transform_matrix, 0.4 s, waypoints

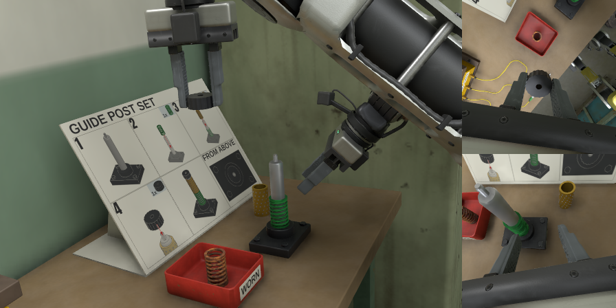R 498 -48 108, 63 33 -70, 46 -89 0, 58. L 487 210 322, 0 0 -100, -84 -54 0, 36. Camera 6 659 454, 66 -68 -31, -74 -67 -9
right matrix: 0.628 0.457 0.630 0.498 0.320 -0.890 0.326 -0.048 0.710 -0.004 -0.705 0.108; gripper: 0.058
left matrix: 0.537 -0.843 0.001 0.487 -0.843 -0.537 0.000 0.210 0.001 -0.001 -1.000 0.322; gripper: 0.036

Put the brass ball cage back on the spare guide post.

right matrix: 0.620 0.486 0.617 0.593 0.343 -0.874 0.343 -0.081 0.706 -0.001 -0.708 0.078
left matrix: 0.537 -0.843 0.001 0.487 -0.843 -0.537 0.000 0.210 0.000 -0.001 -1.000 0.322; gripper: 0.001
